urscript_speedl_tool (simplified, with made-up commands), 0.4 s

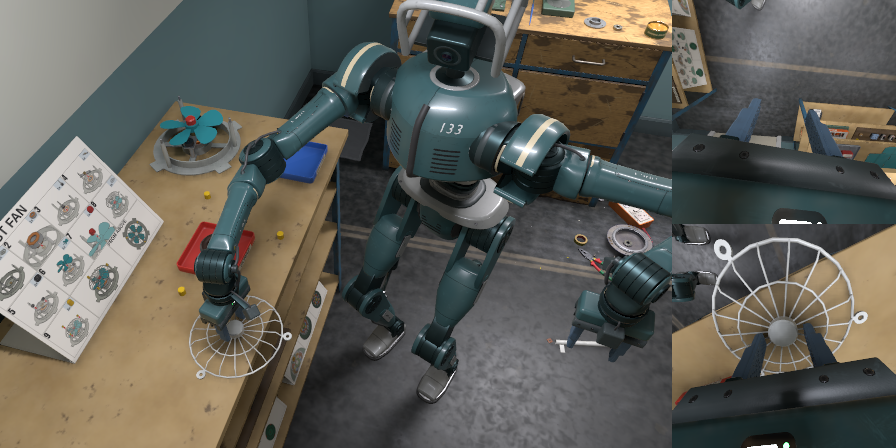R -242 1021 611, 0 100 0, -44 0 -90, 51. L 438 869 468, 0 100 0, 92 0 -40, 60. Base. Camera 1065, -1 75 66, 100 2 0

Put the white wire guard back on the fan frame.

right: speedl(in_tool([-0.001, 0.000, 0.021, 0.00, 0.00, 0.00]), a=5)
right: rq_move(141)
left: speedl(in_tool([0.000, 0.000, 0.000, 0.00, 0.00, 0.00]), a=5)
left: rq_move(116)
set_base([0.000, 0.000, 0.000])
